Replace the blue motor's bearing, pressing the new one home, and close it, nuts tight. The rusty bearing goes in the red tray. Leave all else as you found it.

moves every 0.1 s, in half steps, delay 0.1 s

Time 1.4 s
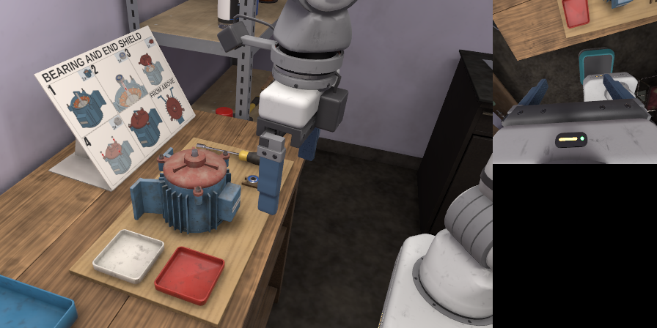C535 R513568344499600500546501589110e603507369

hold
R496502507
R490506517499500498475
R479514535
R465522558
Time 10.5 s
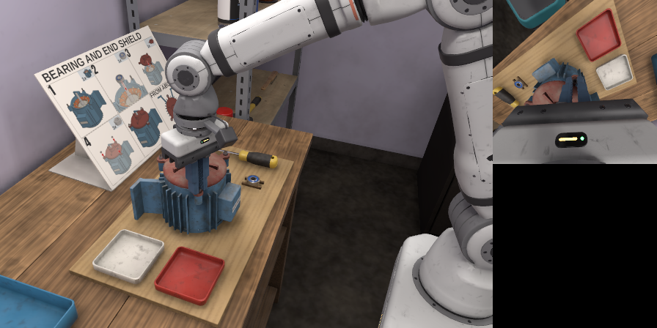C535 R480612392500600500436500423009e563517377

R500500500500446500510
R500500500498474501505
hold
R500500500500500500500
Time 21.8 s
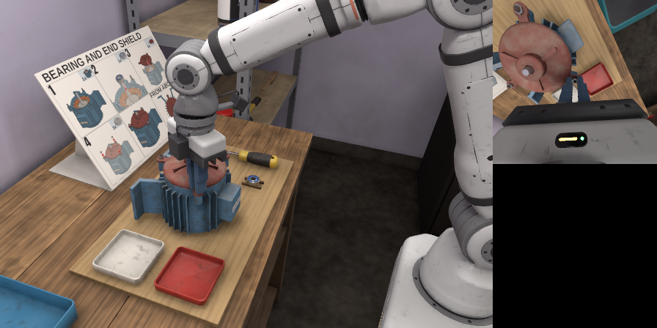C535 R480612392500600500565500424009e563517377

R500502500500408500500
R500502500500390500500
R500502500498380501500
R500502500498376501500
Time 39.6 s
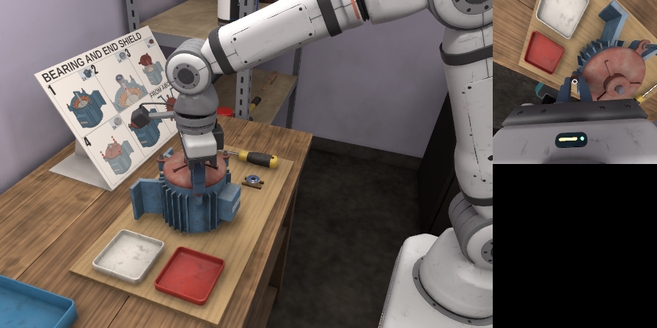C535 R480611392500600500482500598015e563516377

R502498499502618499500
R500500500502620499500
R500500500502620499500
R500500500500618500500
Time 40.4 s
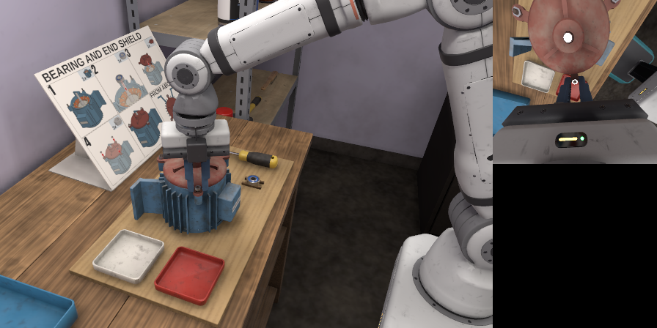C535 R480612392501600500600499504015e563517377

R500498500502620501500
R502500499500620500500
R500500500500612500500
R500500500500584500500
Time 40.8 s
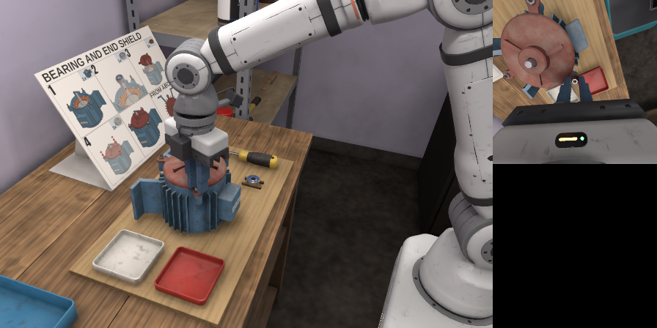C535 R480611392500600500569500427015e563516377

R500500500502552499485
R502500501500524500500
R500498500500508500500
R500498500
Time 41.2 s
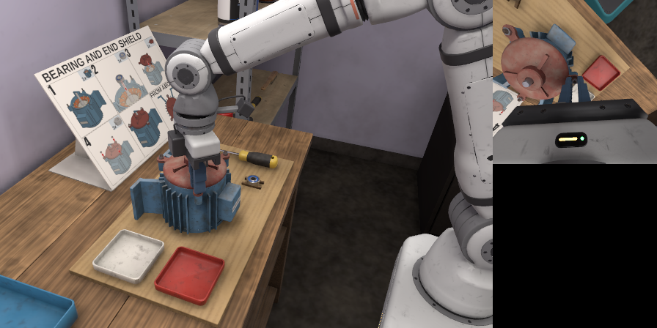C535 R480612392500600500541500409010e563517377

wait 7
R500496500
hold
hold
R500496500500472500500
R500496500500442500500
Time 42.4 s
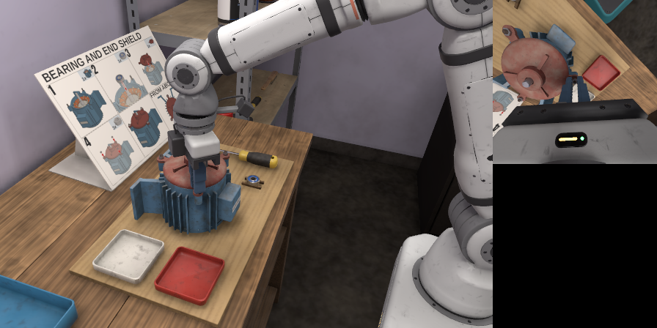C535 R480612392500600500542500409009e563517377

R500496500498412501500
R500496500498394501500
R500496500498386501500
R500496500498384501500
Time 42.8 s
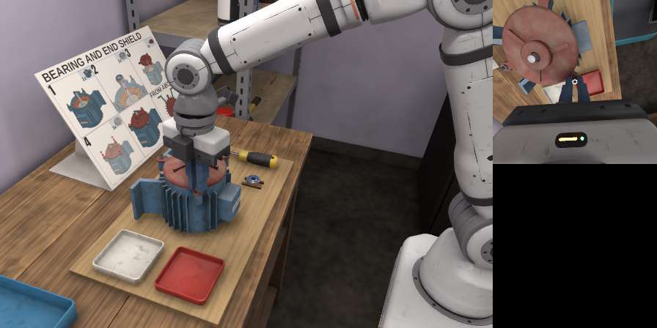C535 R480612392500600500589500455009e563517377

R500496500498384501500
R500496500498384501500
R500496500498384501500
R500496500498384501500
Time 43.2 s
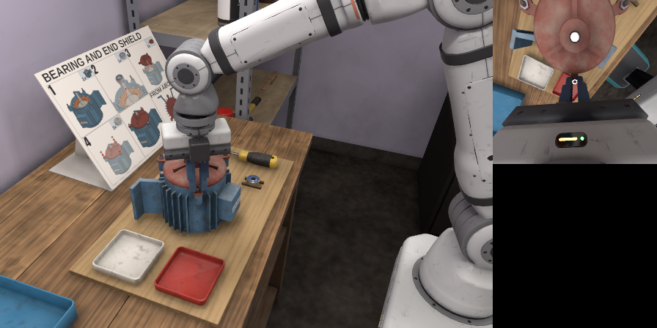C535 R480611392500600500593500536009e563516377

R500496500500384500500
R500496500500382500500
R500496500500382500500
R500496500498384501500
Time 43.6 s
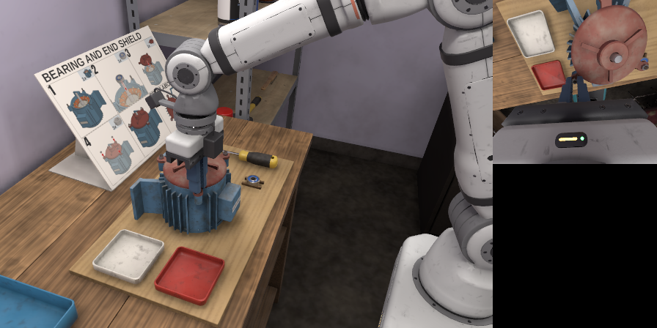C535 R480611392500600500535500594009e563516377

R500496500498384501500
R500496500500384500500
R500496500500384500500
R500496500498384501500
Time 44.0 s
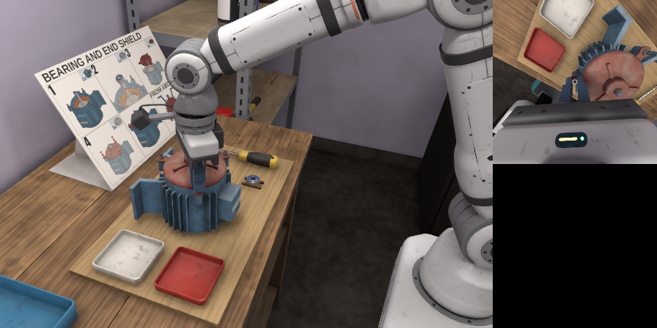C535 R480611392500600500454500589009e563516377

R500496500498382501500
R500496500498382501500
R500496500498384501500
R500496500498384501500
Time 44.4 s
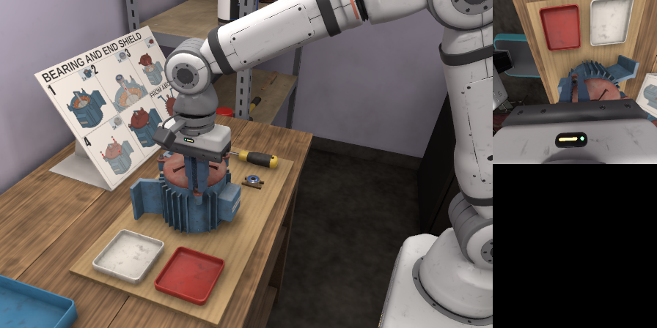C535 R480611392501600500403501524009e563517377

R500496500498384501500
R500496500499388502500
R500498500501416502500
R500500500500448500500
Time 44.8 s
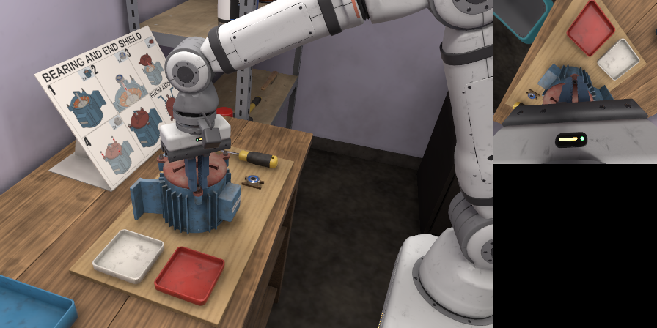C535 R480611392500600500415500447009e563516377

R502500499499476498500
hold
R500498500
R500496500
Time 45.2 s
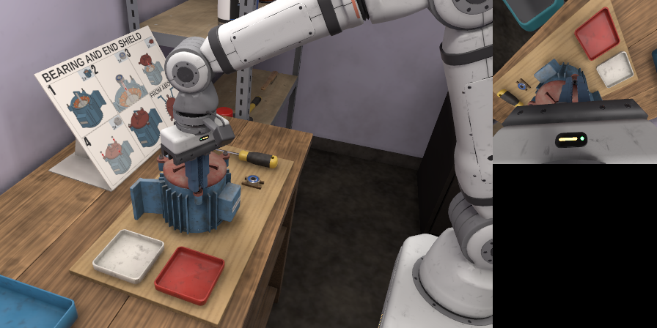C535 R480611392500600500425500434009e563516377

R500496500
hold
R500498500
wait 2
R499486498500502500500
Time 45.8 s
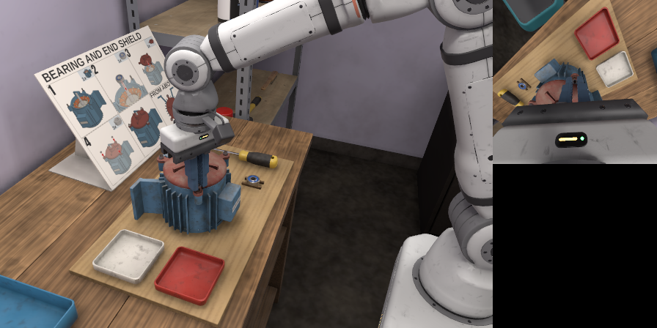C535 R480610392500600500424500435009e564516377

R495474497500508500500
R482472487501536502500
R466482476500566500500
R458500468502590499500
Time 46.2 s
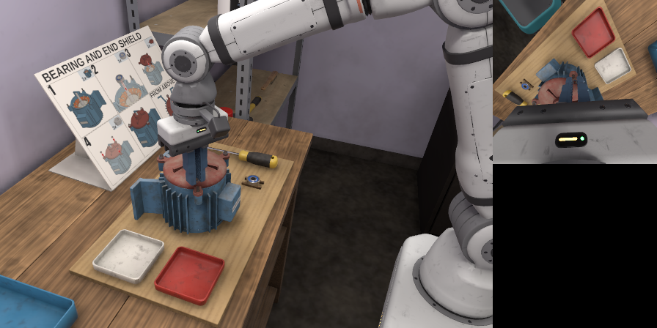C535 R478606391500600500418500443009e564516376

R455516467502600499500
R458528468500606500500
R458534470500608500500
R459538472501608502500
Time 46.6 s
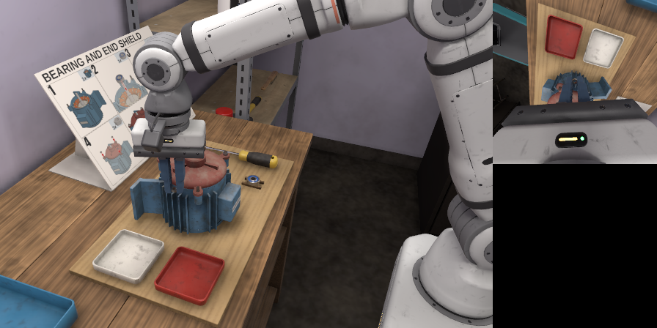C535 R469608385500600500400500509009e556520375

R463542471502606501500
R466544474502606499500
R466546476500608500500
R469548478501608502500
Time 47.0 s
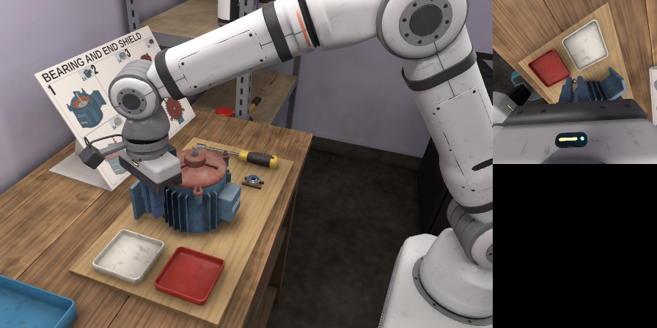C535 R461617379500600500435500576009e547526373

R474548481501606502500
R476552482500600500500
R481554485500590500500
R489548491500562500500
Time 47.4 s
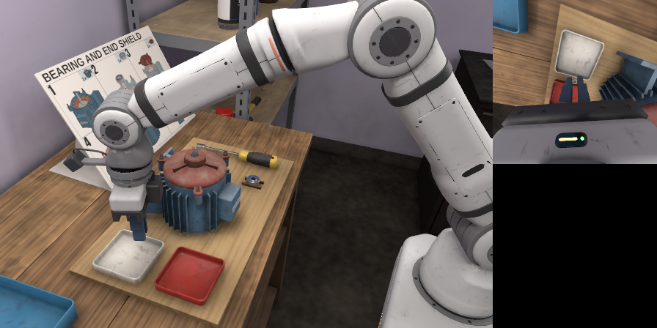C535 R455627375500600500505500600009e539532372

R495534495501530502500
R498518499500510500500
hold
R500500500500500500500
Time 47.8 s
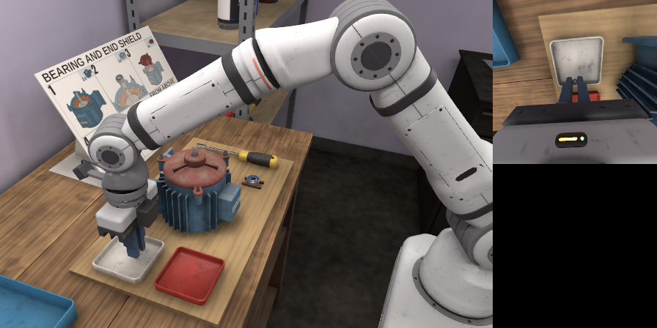C535 R453635373500600500534500594009e536535371

hold
hold
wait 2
R504504501
R508512500
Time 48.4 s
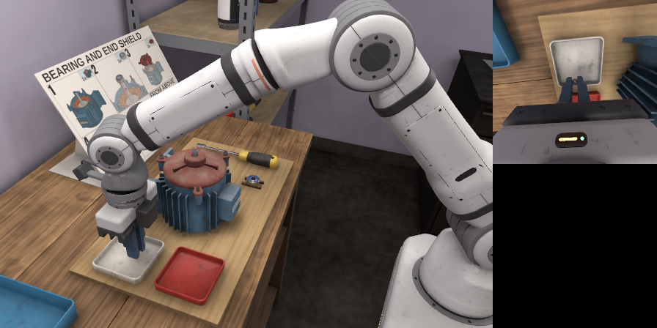C535 R453635373500600500534500594009e536535371

R508528498
R504540499
R502536499
R500522500
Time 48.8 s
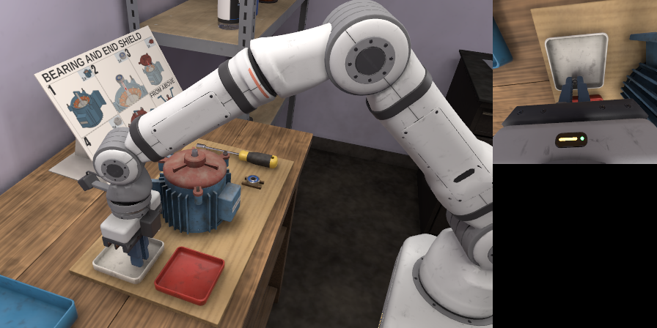C535 R454642373500600500534500594009e534536371

R502508499
hold
R500502500
hold
R500502500500500500510
R500500500
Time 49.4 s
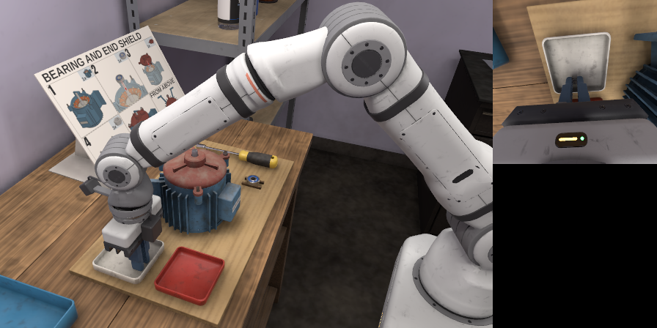C535 R454643373500600500534500594009e534537371

R500498500
hold
hold
hold
